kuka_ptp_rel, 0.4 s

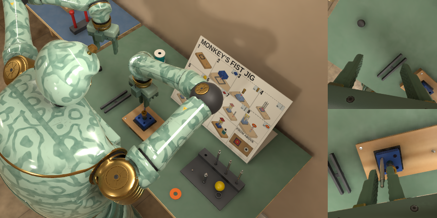R joints 111 4 -107 104 126 -85 121, 370 39 123, -1 -1 -100, -1 -100 1, 17. L joints 131 63 -119 122 -108 101 -129, 399 294 198, 0 1 -100, 48 -88 0, 66. Torso joints 332. Base. Camera -83 -549 1158, 39 41 -83, 73 -68 1

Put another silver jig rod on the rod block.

R: PTP_REL {A1 5.12, A2 1.08, A3 2.65, A4 0.20, A5 6.91, A6 -2.99, A7 -0.64}
